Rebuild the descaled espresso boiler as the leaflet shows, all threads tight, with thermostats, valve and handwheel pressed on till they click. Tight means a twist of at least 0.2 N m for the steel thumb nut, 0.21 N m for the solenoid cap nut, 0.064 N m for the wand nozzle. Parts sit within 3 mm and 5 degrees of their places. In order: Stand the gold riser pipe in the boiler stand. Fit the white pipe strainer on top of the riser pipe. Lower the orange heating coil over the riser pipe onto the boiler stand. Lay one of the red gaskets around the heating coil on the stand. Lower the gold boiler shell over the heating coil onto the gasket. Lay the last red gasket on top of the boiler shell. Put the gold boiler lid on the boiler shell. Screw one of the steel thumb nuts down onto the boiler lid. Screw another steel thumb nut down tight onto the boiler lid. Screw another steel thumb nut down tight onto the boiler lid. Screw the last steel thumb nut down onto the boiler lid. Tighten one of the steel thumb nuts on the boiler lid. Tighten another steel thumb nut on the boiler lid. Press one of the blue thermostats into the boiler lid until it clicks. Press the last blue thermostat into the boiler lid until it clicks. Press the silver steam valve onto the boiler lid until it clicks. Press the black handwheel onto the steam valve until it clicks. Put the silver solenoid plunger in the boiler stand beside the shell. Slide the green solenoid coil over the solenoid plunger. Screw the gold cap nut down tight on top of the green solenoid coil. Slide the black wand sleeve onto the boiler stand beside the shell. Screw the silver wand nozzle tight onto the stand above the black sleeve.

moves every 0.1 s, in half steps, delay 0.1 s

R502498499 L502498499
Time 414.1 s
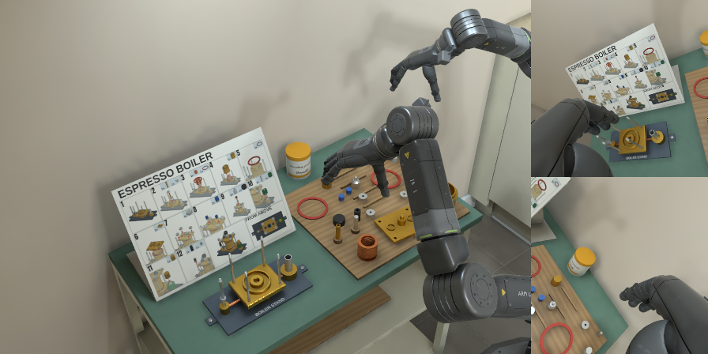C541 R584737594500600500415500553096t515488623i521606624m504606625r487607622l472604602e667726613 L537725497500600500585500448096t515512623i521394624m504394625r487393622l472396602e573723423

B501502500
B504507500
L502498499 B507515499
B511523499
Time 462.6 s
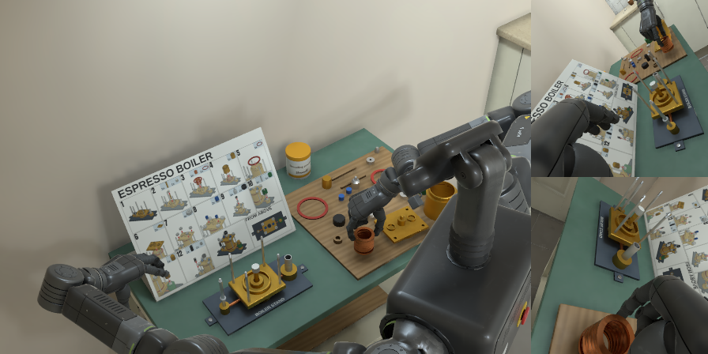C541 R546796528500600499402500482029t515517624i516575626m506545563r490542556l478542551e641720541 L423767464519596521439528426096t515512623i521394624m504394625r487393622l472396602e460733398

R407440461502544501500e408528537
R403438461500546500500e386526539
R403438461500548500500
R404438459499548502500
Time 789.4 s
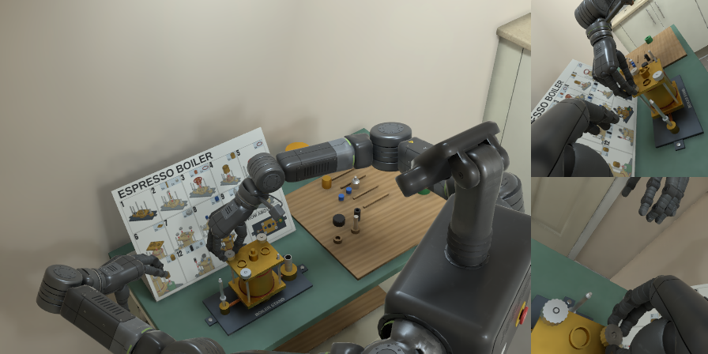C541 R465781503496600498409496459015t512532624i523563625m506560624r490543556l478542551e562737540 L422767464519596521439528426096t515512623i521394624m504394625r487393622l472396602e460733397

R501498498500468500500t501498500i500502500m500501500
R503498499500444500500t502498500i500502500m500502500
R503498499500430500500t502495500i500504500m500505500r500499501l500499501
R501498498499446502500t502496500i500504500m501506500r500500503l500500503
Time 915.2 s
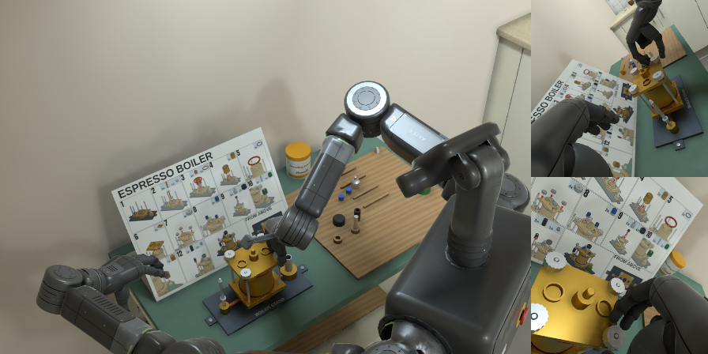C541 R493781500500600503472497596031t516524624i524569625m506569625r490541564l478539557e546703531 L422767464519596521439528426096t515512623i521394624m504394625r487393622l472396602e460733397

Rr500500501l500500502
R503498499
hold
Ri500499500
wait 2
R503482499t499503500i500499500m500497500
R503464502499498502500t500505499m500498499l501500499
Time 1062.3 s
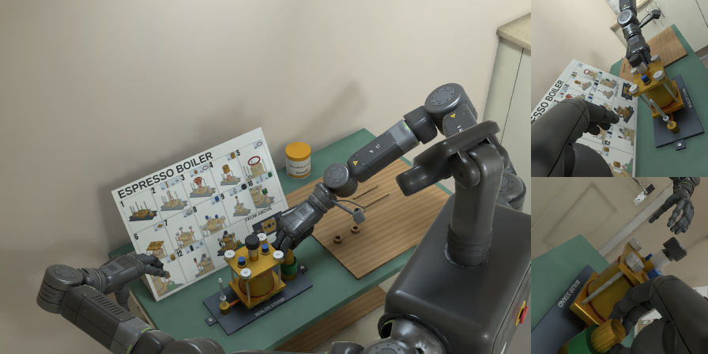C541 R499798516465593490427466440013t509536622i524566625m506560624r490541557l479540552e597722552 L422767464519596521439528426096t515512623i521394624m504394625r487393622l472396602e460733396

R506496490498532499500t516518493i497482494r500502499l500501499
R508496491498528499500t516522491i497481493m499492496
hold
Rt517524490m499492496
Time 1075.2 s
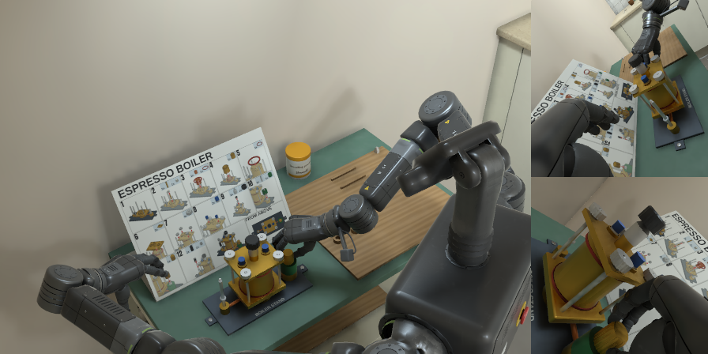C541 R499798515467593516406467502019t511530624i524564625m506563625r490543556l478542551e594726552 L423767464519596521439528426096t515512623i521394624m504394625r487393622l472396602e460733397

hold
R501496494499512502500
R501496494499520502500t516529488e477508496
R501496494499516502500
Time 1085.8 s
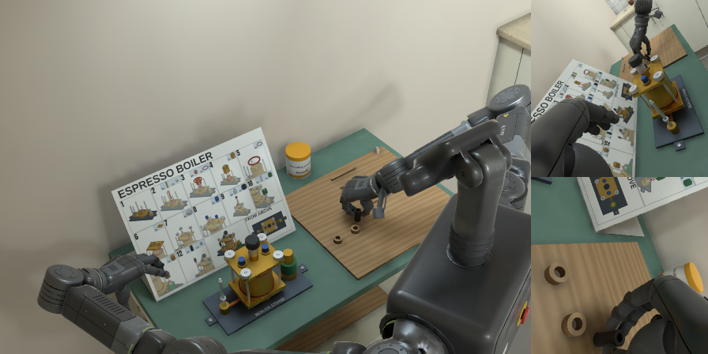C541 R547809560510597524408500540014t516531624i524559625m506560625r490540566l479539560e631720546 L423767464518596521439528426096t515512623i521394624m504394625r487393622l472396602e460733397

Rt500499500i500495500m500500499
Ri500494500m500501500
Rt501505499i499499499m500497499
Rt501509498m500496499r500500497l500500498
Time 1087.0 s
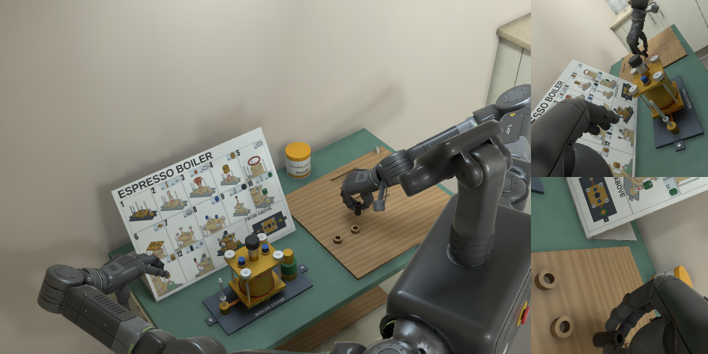C541 R547802560510597524408500540011t515532624i524557625m506558625r490541560l479540555e634719545 L423767464518596521439528426096t515512623i521394624m504394625r487393622l472396602e460733397

Ri499497499
Rr500500499
R502494497m499496498
R501478498t500507498l500501499
R499458497
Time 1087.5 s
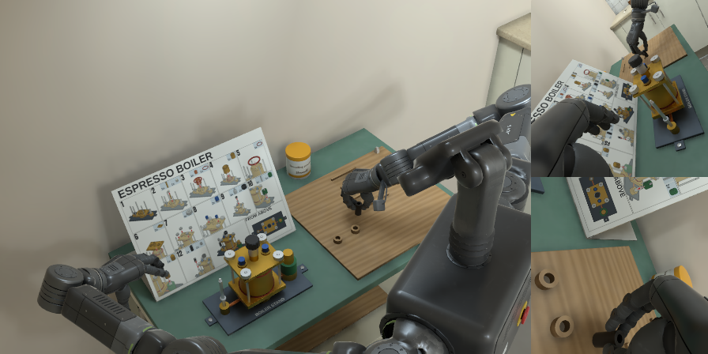C541 R547802560510597524408500540011t515532624i524556625m507558626r490542559l478540554e634719545 L423767464518596521439528426096t515512623i521394624m504394625r487393622l472396602e460733397

R496430495r500500499
R492408491
R476400477
R459404463
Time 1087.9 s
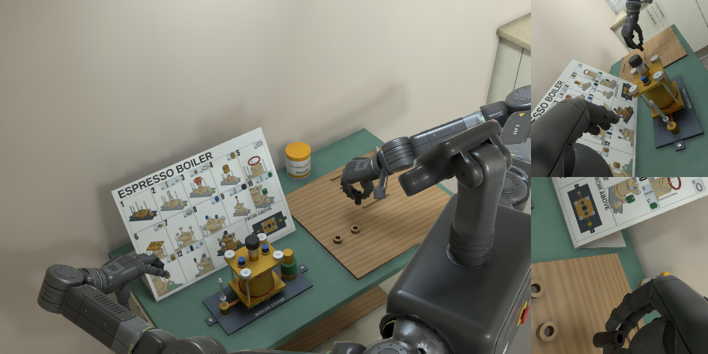C541 R546790560510597524408500540011t515532624i524556625m506558626r490542559l478541553e638718543 L423767464518596521439528426096t515512623i521394624m504394625r487393622l472396602e460733397

R438422447m500496498
R425444437
R418460430t499507498r499501499e391468537
R415468426503500499500
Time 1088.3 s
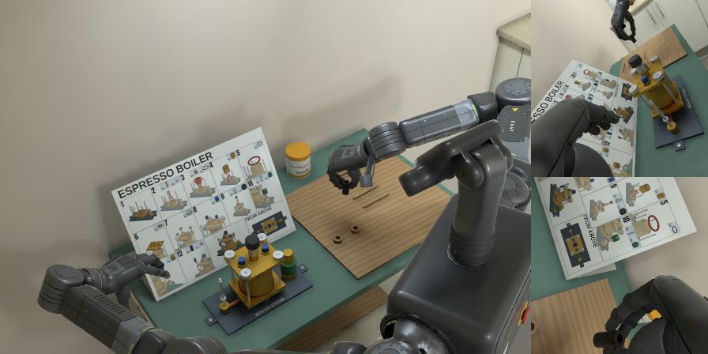C541 R535774550510597524408500540011t515532624i524556625m506558625r490542558l478541553e628715547 L423767464518596521439528426096t515512623i521394624m504394625r487393622l472396602e460733397

R415470426
R416472425
R417472427500502500500e373472501
R417472427e373470488
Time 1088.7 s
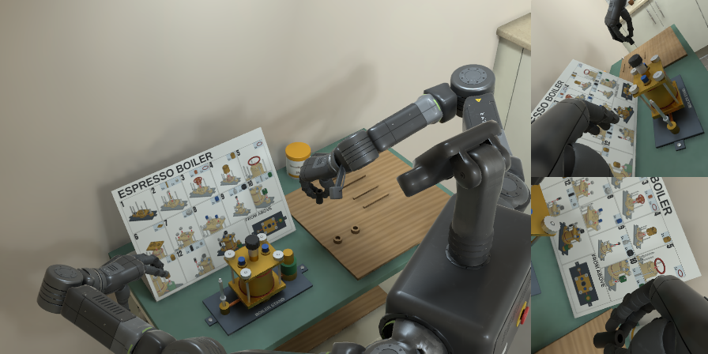C541 R517768536511596525408500540010t514532624i524556625m506558625r490542558l478541553e603709552 L423767464518596521439528426096t515512623i521394624m504394625r487393622l472396602e460733397

R415470427502500501500e375468477
R415470427
R415470427502500501500
R417472427
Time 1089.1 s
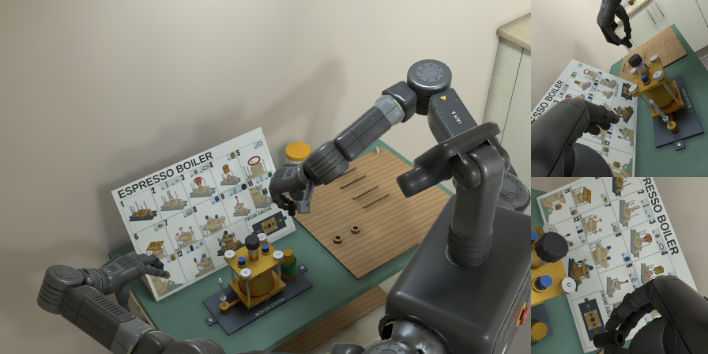C541 R499763521511596526408500540010t514532624i524556625m506558625r490542558l478541553e578703548 L423768464519596521439528426096t515512623i521394624m504394625r487393622l472396602e459733396

R417472427
R417472427502500501500e401482439
R419472428e410480435
R417474427502500501500e411488426
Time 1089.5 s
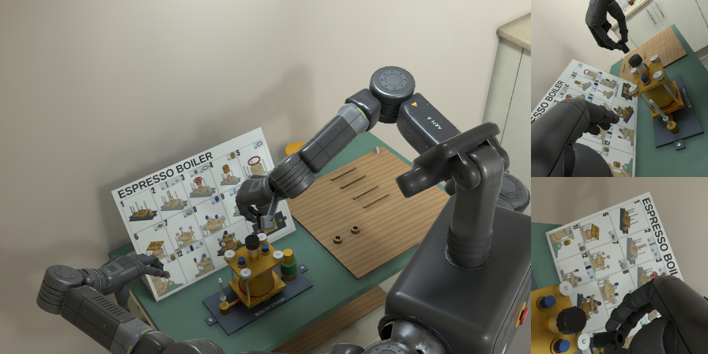C541 R482757506511596526409500541010t514532624i524556625m506558625r490542558l478541553e556700538 L422767464519596522439528426096t515512623i521394624m504394625r487393622l472396602e460733396

R418488430t501507498m500495498l501500499e418500426
R421508432
R440544448502500501500
R462580465
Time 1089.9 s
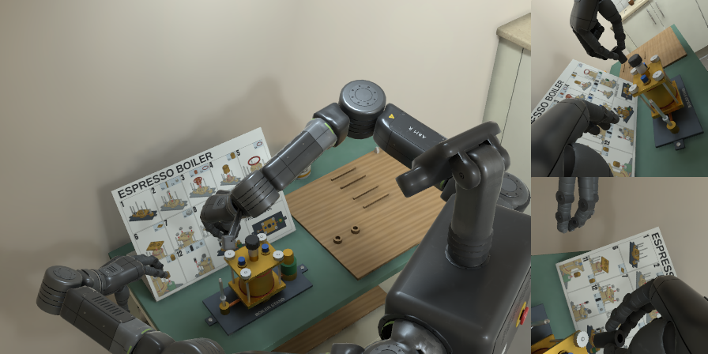C541 R464755492512596527409500541010t515532624i524556625m506558625r490542558l479541552e539698523 L422767464519596522439529426096t515512623i521394624m504394625r487393622l472396602e460733397

R483590486
R495576497e487538490
R503554502
R504530500
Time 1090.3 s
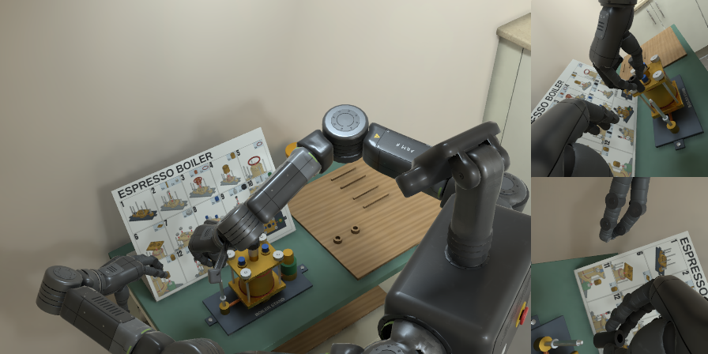C541 R458771487512595528409500541010t515532624i524556625m506558625r490542558l479541552e533708517 L422768464519596522439528426096t515512623i521394624m504394625r487393622l472396602e460733397

R503518499
R503512499
R502506501
hold
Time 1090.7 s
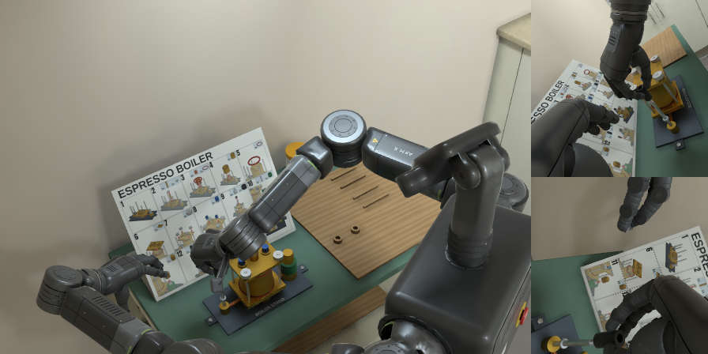C541 R458777487512595528409499541010t515532624i524556625m506558625r490542558l479541552e532711516 L422767464519596522439529426096t515512623i521394624m504394625r487393622l472396602e460733396

R503498502
hold
hold
hold
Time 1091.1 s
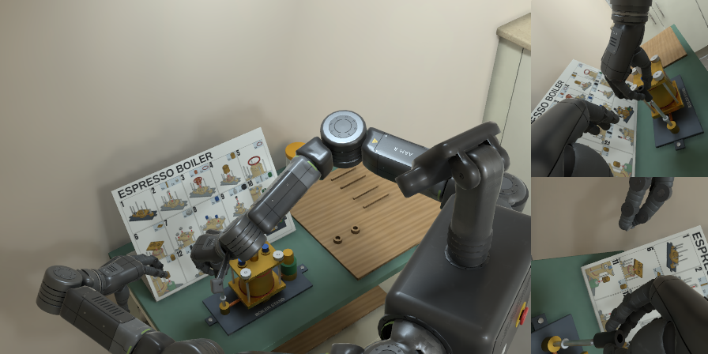C541 R458777487512595528409499541010t515532624i524556625m506558625r490542558l479541552e532711516 L422767464519596522439529426096t515512623i521394624m504394625r487393622l472396602e460733396

hold
R505498503
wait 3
R503500502495500501500
R504502505491500504500
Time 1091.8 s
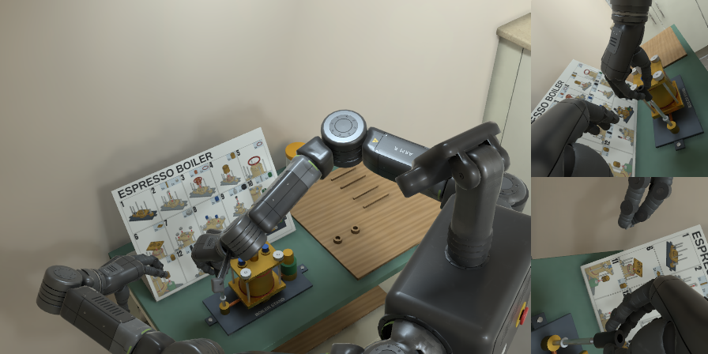C541 R459777487512595528409499541010t515532624i524556625m506558625r490542558l479541552e532711517 L422767464519596522439528426096t515512623i521394624m504394625r487393622l472396602e460733396

R504506505
R503508502
R503514499
R503518499
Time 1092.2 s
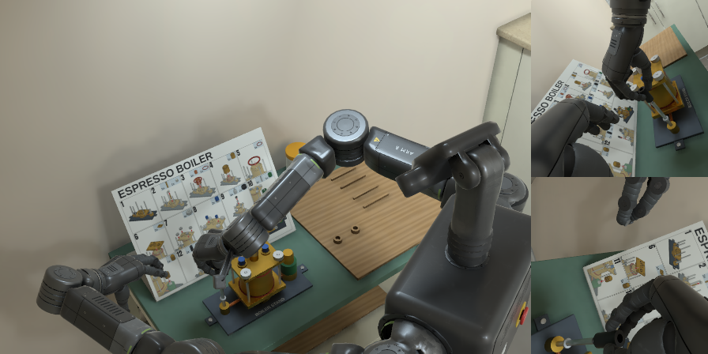C541 R459779488510597524409499541010t515532624i524556625m506558625r490542558l479541552e534712519 L422767464519596522439528426096t515512623i521394624m504394625r487393622l472396602e460733396

R503528499
R503538502
R503544502
R502542501
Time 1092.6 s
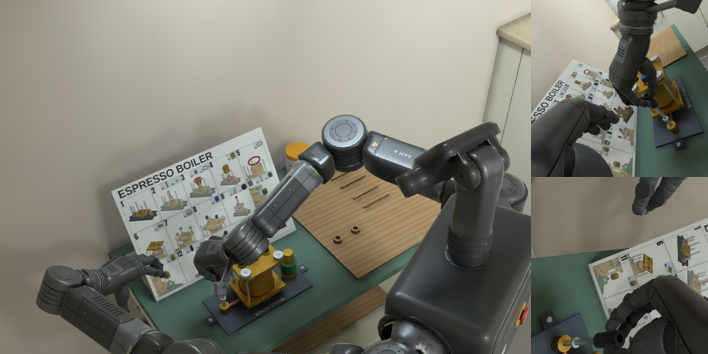C541 R459785488510597524409499541010t515532624i524556625m506558625r490542558l479541552e533716518 L422767464519596522439529426096t515512623i521394624m504394625r487393622l472396602e460733396

R503540499e495520493
R503536499e495516493
R503526499
R502514501
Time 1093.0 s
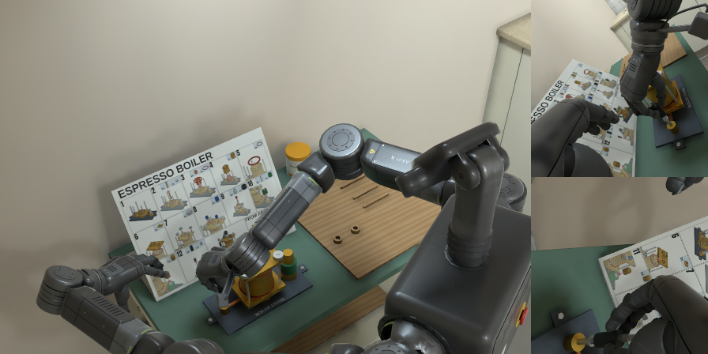C541 R459794488510596524409499541010t515532624i524556625m506558625r490542558l479541552e532721517 L422767464519596522439528426096t515512623i521394624m504394625r487393622l472396602e459733396

R503506502
hold
hold
hold
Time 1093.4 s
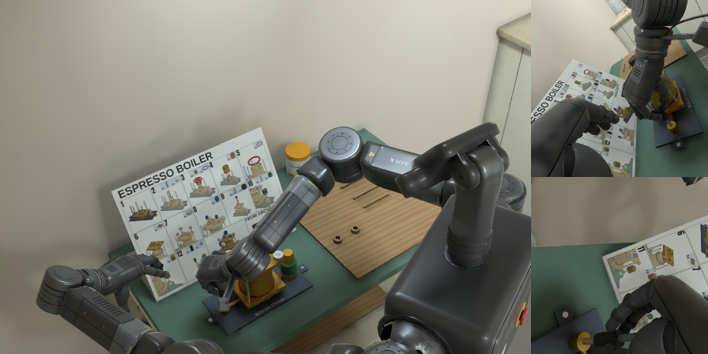C541 R459796488510597524409499541010t515532624i524556625m506558625r490542558l479541552e532722517 L422767464519596522439528426096t515512623i521394624m504394625r487393622l472396602e459733396

Rt500504500i500498500m500497499
Rt499500500i500499500m500499500
Rt500499500i500501500m500501500
Rt500499500i500502500m500502500
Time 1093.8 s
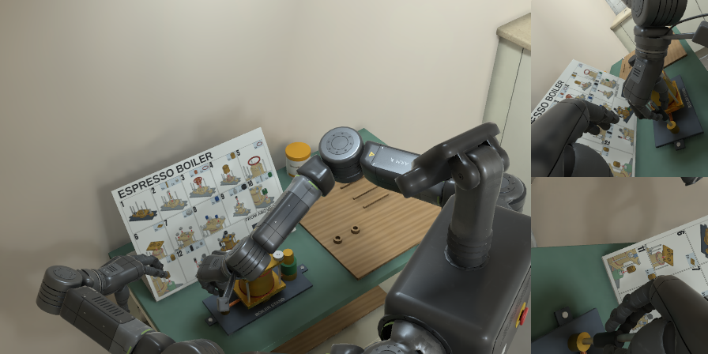C541 R459796488510597524409499541012t514531625i524556626m506558626r490542558l479541552e532722517 L422767464519596522439529426096t515512623i521394624m504394625r487393622l472396602e459733396

Rt500498500i500503500m500503500
Rt500497500i500504500m500503500
Rt501495500i500508500m500507500r500499502l500499502
Rt501498500i500507500r500498504l500499504
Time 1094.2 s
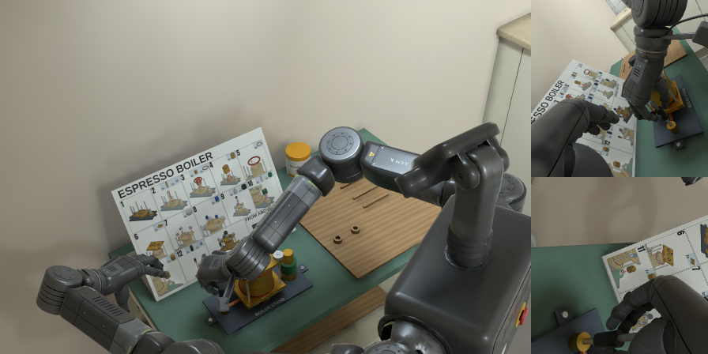C541 R459796488510597524409499541018t514528624i524560625m506562626r490542558l479541552e532722517 L422767464519596522439529426096t515512623i521394624m504394625r487393622l472396602e459733396

Rr500499503l500499503
Rr500500502
Rr500500502l500500502
hold
Rr500500502
Rr500500502l501500502
Rr500500502
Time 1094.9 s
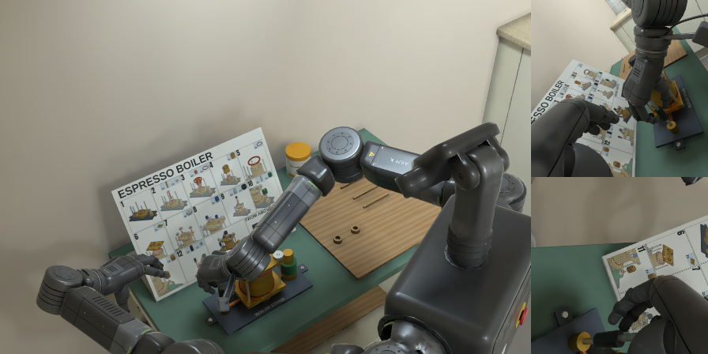C541 R459796488510597524409499541025t515527624i524566625m506567626r490541564l478540558e532722517 L422767464519596522439529426096t515512623i521394624m504394625r487393622l472396602e459733396

R503494499r500500502
R503478499
R503456499r500499501l500499501
R502428501
R502404501e507446508
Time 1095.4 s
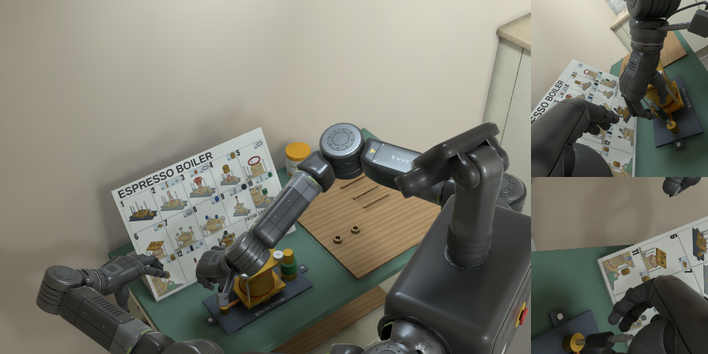C541 R459790488510597524409499541025t515527624i524566625m506567626r490540566l478539559e533720518 L422767464519596522439529426096t515512623i521394624m504394625r487393622l472396602e459733396

R502388501e509434508
R505382503e510434506
R514388515e521442516
R527398534498502499500e533444528
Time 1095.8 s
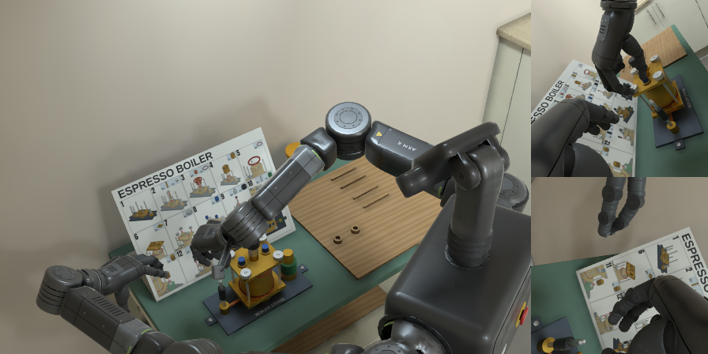C541 R459768488510597524409499541025t515527624i524566625m506567626r490540566l478539560e535708519 L422767464519596522439529426096t515512623i521394624m504394625r487393622l472396602e460733396

R547436559
R563476579500502500500
R570510591
R570526591500502500500
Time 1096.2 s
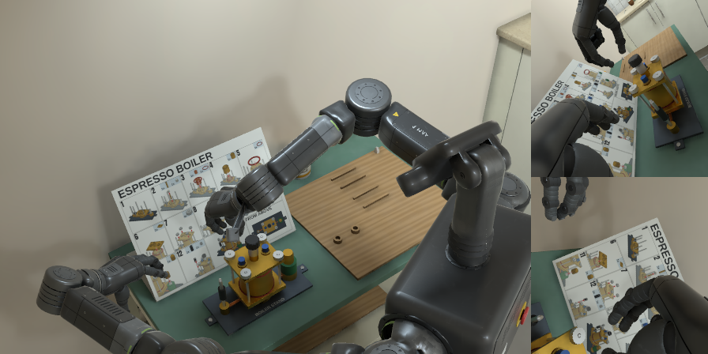C541 R469758501510597524409499542025t515527624i524566625m506567626r490540566l478539560e545700529 L422767464519596522439528426096t515512623i521394624m504394625r487393622l472396602e460733397

R570532588e581514560
R570532588501502498500e583512552
R570530588501502498500e586514547
R570530588500502500500
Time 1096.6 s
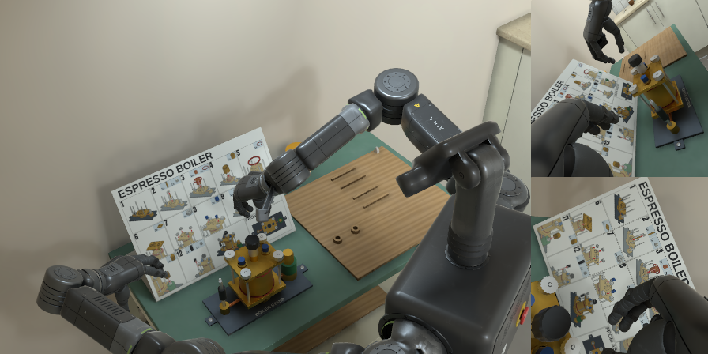C541 R483764519511597524410500543025t515527624i524566625m506567626r490540566l478539560e562703542 L422767464519596522439529426096t515512623i521394624m504394625r487393622l472396602e460733396

R571534589500504500500
R570532591
R569532590
R568532587500502500500e594514517
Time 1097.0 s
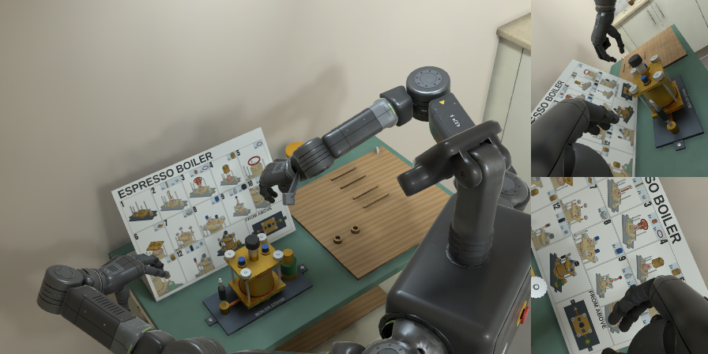C541 R497771538511597523411500545025t515527624i524566625m506567626r490540566l478539560e582708550 L423767464519596522439528426096t515512623i521394624m504394625r487393622l472396602e460733397

R570532588
R568530587500502500500
R568532587
R568530587500502500500
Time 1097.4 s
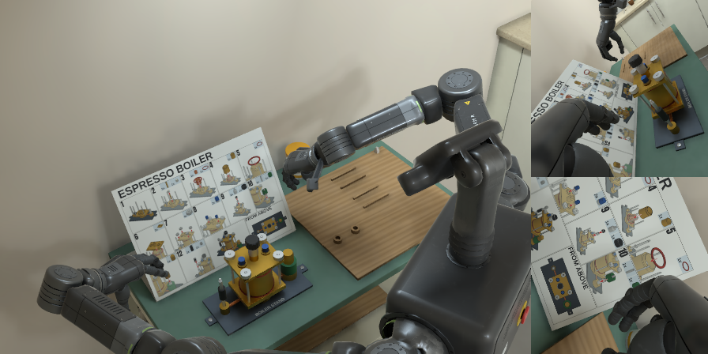C541 R511778557512597523411500546025t515527624i524566625m506567626r490540566l478539560e601712552 L423767464518596522439528426096t515512623i521394624m504394625r487393622l472396602e460733397

R570530588500502500500
R570532588500504500500
R568532587
R568530587
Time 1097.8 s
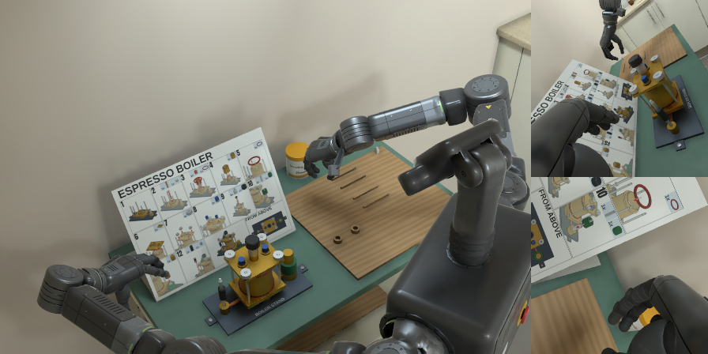C541 R525785575512597522412500547025t515527624i524566625m506567626r490540566l478539560e616716551 L423767464518596522439528426096t515512623i521394624m504394625r487393622l472396602e460732397

R568530587502502501500e537502491
R568530587
R566528586500502500500
R568530587501502498500
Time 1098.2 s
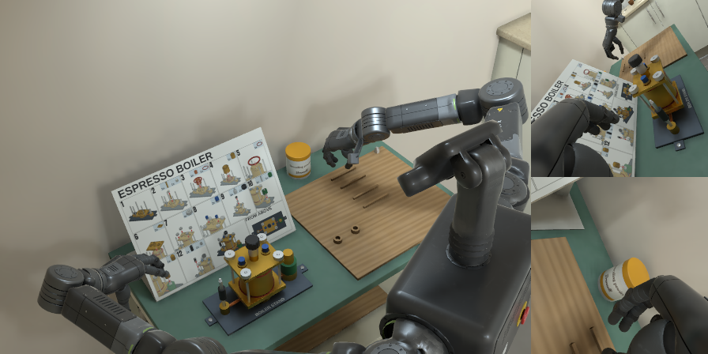C541 R539792594512597522412500548025t515527624i524566625m506567626r490540566l478539560e624717549 L423767464518596521439528426096t515512623i521394624m504394625r487393622l472396602e460733397

R568532587
R569530585502502501500
R570530588500504500500
R566530586
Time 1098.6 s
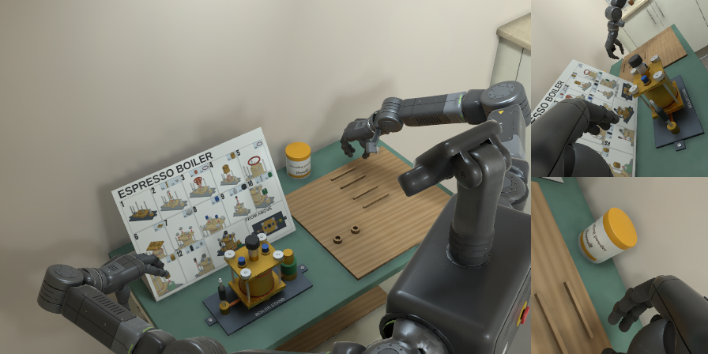C541 R554799612513597522413500550025t515527624i524566625m506567626r490540566l478539560e626719548 L423767464518596522439528426096t515512623i521394624m504394625r487393622l472396602e460733397

R562528581
R559526575502502501500
R545518558
R531510538
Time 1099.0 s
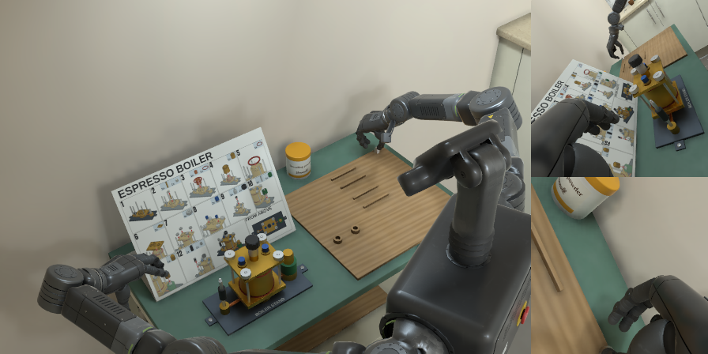C541 R566806629513597521414500551025t515527624i524566625m506567626r490540566l478539560e621723550 L423767464518596521439528426096t515512623i521394624m504394625r487393622l472396602e460733397

R514502515
R505498503
hold
hold
hold
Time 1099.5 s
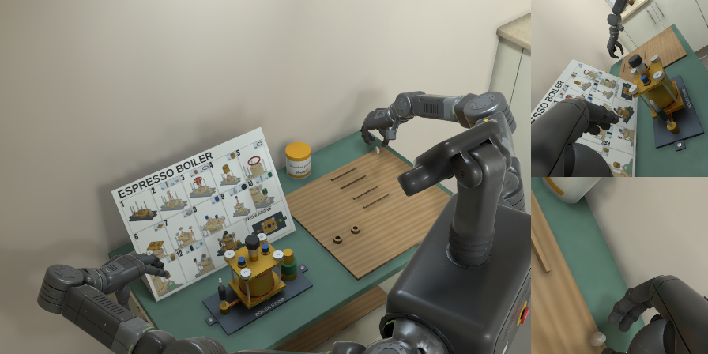C541 R569807632513597522414500551025t515527624i524566625m506567626r490540566l478539560e619727550 L423767464518596521439528426096t515512623i521394624m504394625r487393622l472396602e460733397

hold
hold
R499496495
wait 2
R499496497
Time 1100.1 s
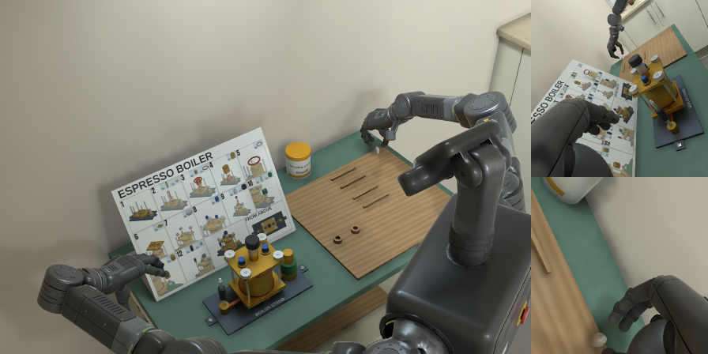C541 R569807632513597522414500551025t515527624i524566625m506567626r490540566l478539560e619726550 L423767464518596521439528426096t515512623i521394624m504394625r487393622l472396602e460733397

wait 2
R503506495
R504518493501500498500
R503524495
R502522497e486508501
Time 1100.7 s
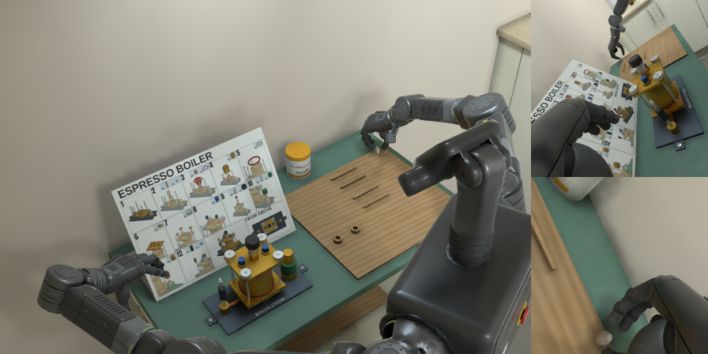C541 R569810632514597522414501551025t515527624i524566625m506567626r490540566l478539560e618727550 L423767464518596521439528426096t515512623i521394624m504394625r487393622l472396602e460733397

R502512497
R499502497
hold
hold
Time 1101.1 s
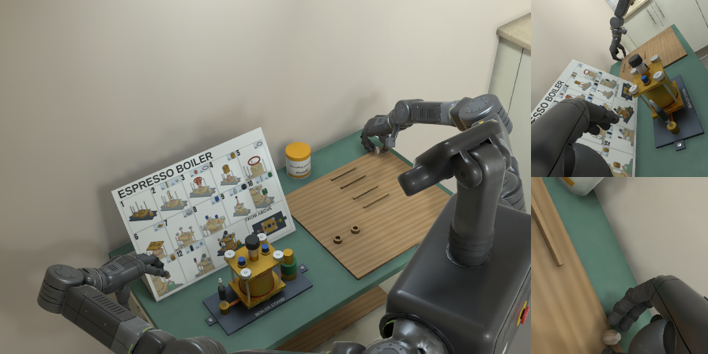C541 R569813632514597522414500551025t515527624i524566625m506567626r490540566l478539560e617728550 L423767464518596521439528426096t515512623i521394624m504394625r487393622l472396602e460733397

Rt500503500i500497500m500496500
Rt500506500i500495500m500494500
Ri500495500m500494500
Rt500505500i500495500m500494500
Rt500505500i500495500m500494500
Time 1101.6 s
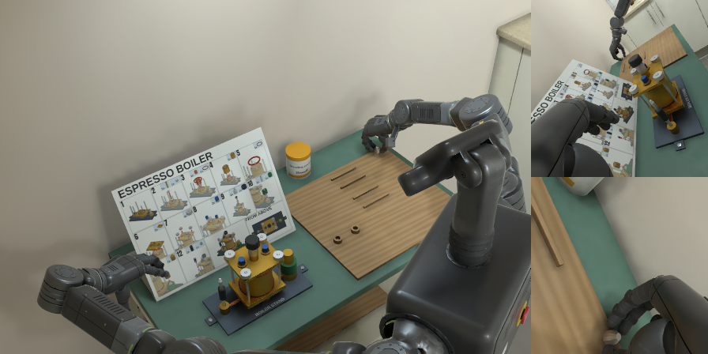C541 R569813632514597522414500551016t515531625i524562626m506562626r490540566l478539560e616728550 L423767464518596521439528426096t515512623i521394624m504394625r487393622l472396602e460733397

Rt500505500i500494500m500494500
Rt499500500i500494500m500499499
Rt500502500i500497500m500497499
Rt500508498i499498499m500496498r500500499l501500499
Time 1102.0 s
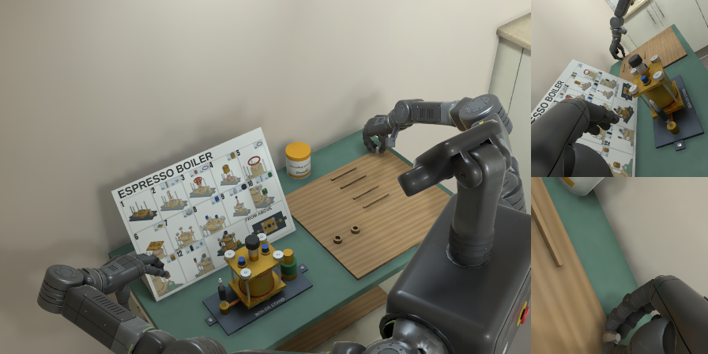C541 R569812632514597522414500551010t515533625i524557626m506557626r490540566l478539560e617728550 L423767464518596521439528426096t515512623i521394624m504394625r487393622l472396602e460733397

Rt501512497m500494498r500500497l501500497
R501494498t501510497m500496498
R501484498t501508497i499497499r500500497l501500497
R499472497m499495498r500500497l501500497
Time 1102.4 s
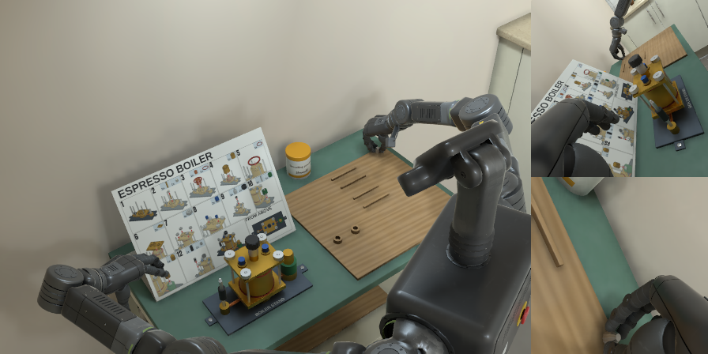C541 R569812632514597522414501551008t515534625i524557626m507557626r490540563l479539557e617728550 L423767464518596521439528426096t515512623i521394624m504394625r487393622l472396602e460733397

R499464497
R499466497t501507498r500501498l500501498
R502478497t501506499m500496499
hold
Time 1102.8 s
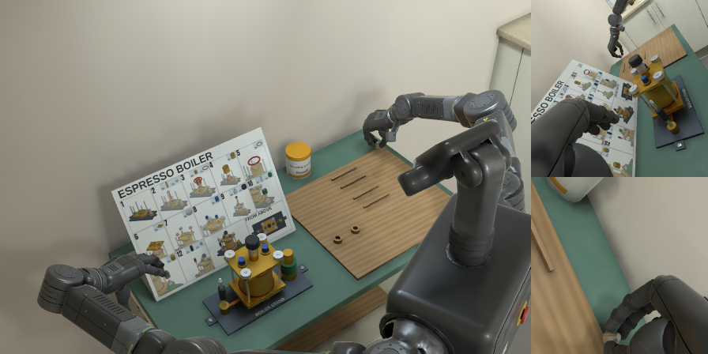C541 R569807632514597522414501551008t515534624i524557626m506557626r490540560l479539554e619725550 L423767464518596521439528426096t515512623i521394624m504394625r487393622l472396602e460733397

Rr500501499l500501500
hold
R499496497
R494492490500498500500
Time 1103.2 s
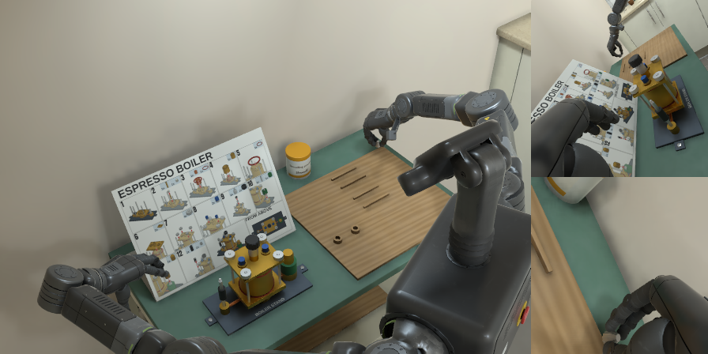C541 R569806632514597522414501551008t516534625i524557626m506557626r490541559l479540554e619725550 L423767464518596521439528426096t515512623i521394624m504394625r487393622l472396602e460733397

R483488477500492500500t499507498i500497499m500497498
R469480457497486501500
R454472435495478501500
R443468419495472501500
